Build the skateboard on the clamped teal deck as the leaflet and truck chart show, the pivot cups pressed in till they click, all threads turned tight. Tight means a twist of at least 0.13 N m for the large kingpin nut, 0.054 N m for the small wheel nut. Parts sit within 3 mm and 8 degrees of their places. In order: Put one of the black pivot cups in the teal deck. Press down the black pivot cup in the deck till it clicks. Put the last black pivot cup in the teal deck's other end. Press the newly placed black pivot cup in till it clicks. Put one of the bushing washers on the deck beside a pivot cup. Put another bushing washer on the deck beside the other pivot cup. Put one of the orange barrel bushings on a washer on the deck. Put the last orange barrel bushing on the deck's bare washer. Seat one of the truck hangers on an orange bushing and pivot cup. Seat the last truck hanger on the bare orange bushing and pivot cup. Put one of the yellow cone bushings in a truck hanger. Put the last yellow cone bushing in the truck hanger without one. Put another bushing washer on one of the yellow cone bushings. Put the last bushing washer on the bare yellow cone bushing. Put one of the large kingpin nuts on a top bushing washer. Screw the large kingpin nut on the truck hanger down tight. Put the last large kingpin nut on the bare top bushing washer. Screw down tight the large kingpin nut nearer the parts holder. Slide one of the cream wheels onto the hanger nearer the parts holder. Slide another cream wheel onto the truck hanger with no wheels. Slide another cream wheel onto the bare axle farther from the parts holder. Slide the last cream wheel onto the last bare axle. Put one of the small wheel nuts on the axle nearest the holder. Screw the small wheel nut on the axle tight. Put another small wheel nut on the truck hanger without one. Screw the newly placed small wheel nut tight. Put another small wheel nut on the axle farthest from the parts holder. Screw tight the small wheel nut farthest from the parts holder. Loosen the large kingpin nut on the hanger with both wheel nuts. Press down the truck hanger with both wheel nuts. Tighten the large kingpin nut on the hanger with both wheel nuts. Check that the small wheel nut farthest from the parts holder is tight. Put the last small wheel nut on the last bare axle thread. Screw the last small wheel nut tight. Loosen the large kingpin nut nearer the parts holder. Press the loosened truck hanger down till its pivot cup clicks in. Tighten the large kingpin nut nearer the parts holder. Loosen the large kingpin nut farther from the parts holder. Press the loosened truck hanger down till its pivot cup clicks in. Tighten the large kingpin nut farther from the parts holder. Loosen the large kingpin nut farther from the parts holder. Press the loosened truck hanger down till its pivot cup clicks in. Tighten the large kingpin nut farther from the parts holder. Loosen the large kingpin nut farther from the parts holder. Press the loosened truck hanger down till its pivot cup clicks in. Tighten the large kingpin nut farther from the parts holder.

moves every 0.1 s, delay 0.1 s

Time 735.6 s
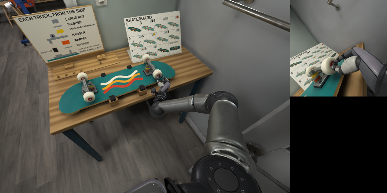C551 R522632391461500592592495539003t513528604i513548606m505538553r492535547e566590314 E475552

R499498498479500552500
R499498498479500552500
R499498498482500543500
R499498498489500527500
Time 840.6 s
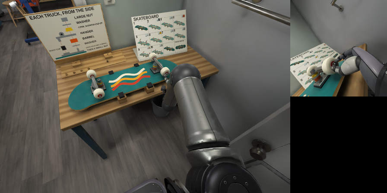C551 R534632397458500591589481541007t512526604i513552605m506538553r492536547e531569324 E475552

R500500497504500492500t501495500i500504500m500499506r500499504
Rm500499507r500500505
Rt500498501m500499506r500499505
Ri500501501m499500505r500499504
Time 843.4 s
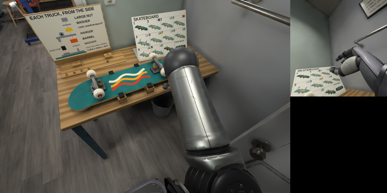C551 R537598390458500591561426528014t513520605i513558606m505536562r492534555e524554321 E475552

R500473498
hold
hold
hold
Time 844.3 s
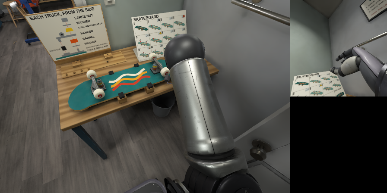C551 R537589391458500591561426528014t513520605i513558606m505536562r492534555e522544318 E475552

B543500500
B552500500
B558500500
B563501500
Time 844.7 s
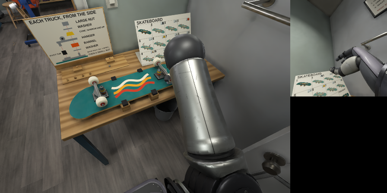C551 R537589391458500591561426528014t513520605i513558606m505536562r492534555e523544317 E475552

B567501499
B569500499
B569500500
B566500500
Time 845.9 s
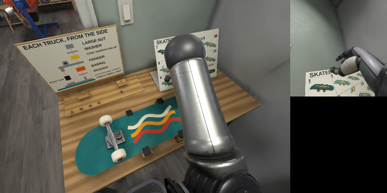C552 R537589390458500591561426528014t513520605i513558606m505536562r492534555e523543315 E475552

hold
hold
hold
hold
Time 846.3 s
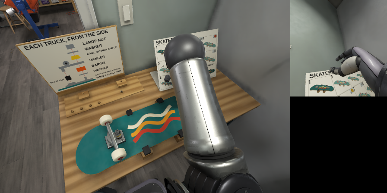C551 R537589391458500591561426528014t513520605i513558606m505536562r492534555e523544317 E475552

hold
hold
R482512495492502501500
R464524493483503502500
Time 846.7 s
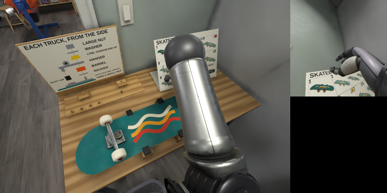C551 R537589390458500591561426528014t513520605i513558606m505536562r492534555e523544317 E475552

R450534490476504503500
R445537489474504503500
R445538488473505503500
R446539489473505502500
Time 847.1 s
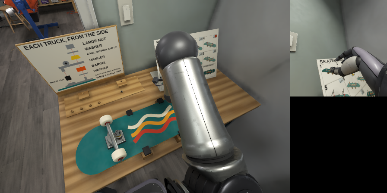C551 R524599388461519590564435541014t513520605i513558606m505536562r492534555e517540314 E475552

R446539489473505502500
R445539490473504502500e480497490
R445539490473504503500e480500491
R445539490473504503500
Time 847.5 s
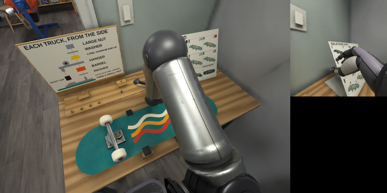C551 R506613385466545583569452554014t513520605i513558606m505536562r492534555e510538310 E475552

R446539490473505503500
R446539490473505503500
R445539491473504503500
R445539491473504503500
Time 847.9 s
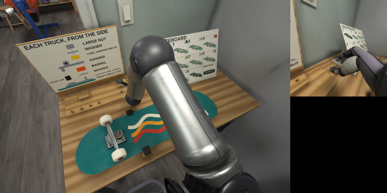C551 R489627381469567568573472562014t513520605i513558606m505536562r492534555e504541308 E475552

R446538491473504503500
R450536491475504503500
R465526493482502503500
R482513496490501502500
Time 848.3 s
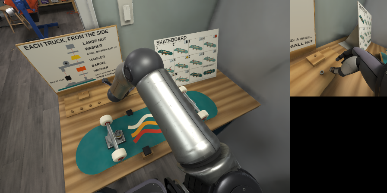C551 R471641378469583546577494563014t513520605i513558606m505536562r492534555e500549310 E475552

hold
R499500498499500500500
hold
hold
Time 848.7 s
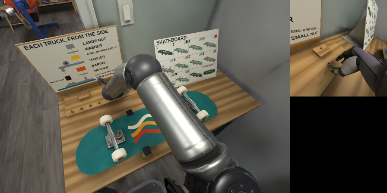C551 R466645377468587539578500563014t513520605i513558606m505536562r492534555e500553311 E475552

R500506505
R500512511
R499516513
R498516511500499500500
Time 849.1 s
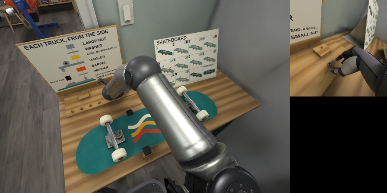C551 R466647378469587539578500563014t513520605i513558606m505536562r492534555e500555312 E475552

R496515508
R495514506
hold
R498505501
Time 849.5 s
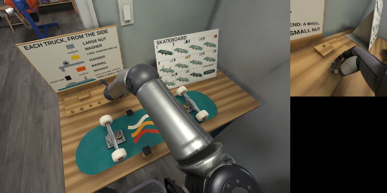C551 R465652382468587538577500563014t513520605i513558606m505536562r492534555e499562313 E475552

hold
hold
hold
Rt500506500i500494500
R499501500
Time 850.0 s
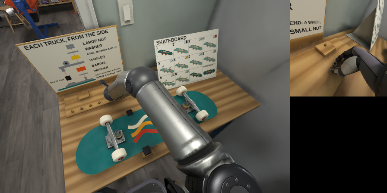C551 R465653382468587538577500564014t513521605i513558606m505536562r492534555e499564314 E475552

Ri500493500
Rt499506499i500493499
Rt499506499i501493499
Ri501493500
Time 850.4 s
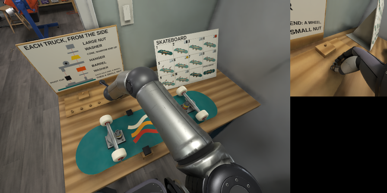C551 R464653383468587539577500563005t513526605i513552606m505536562r492534555e499564314 E475552

Rt499502499i500496499
Rt500506498i501493497m500500499r500500499
Rt501511496i502489494m500500497r500500497
Rt501513496i502489494
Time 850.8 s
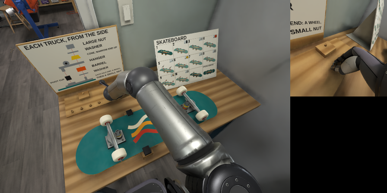C551 R464653383468587539577500563003t513527605i513549607m505536562r492534555e499564314 E475552

R499497499t501514496i502487495m500500497
R500489499m500500497r500500498
R500478500t501511497i502489497r500500498
R500465499t500507499i501492498m500500497r500500498
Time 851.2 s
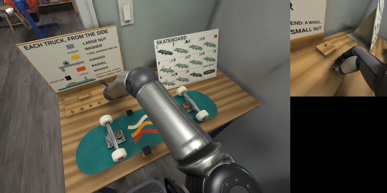C551 R464653382468587538577500564002t513528604i513549606m505537559r492534552e499563313 E475552

R500456499t500506499i501493498r500500498
R500449498r500501499
R500447499t501507498
R500445499
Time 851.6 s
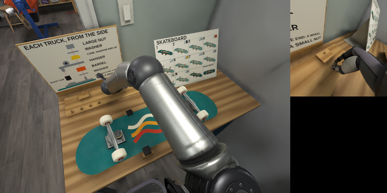C551 R464640382468587539577500564003t513527605i513549606m505537556r492534550e502553312 E475552

R500445499
R500445499
R500455498
R500472498
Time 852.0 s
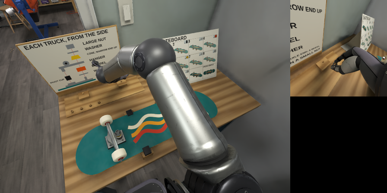C551 R464622382468587539577500563003t513528605i513549606m505537556r492535550e507541310 E475552

hold
hold
hold
hold
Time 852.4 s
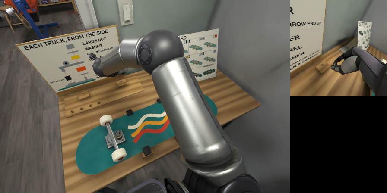C551 R464615382468587538577500563003t513528605i513549606m505537556r492535550e509538309 E475552

R500498499 B495503500
Re496499498 B488507500
B478512500
B469517500
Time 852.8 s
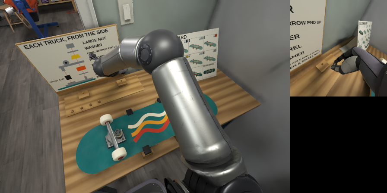C552 R465616382468587538577501563003t513528605i513549606m505537556r492535550e509537307 E475552

B461522500
B455526501
B449530501
B444532500
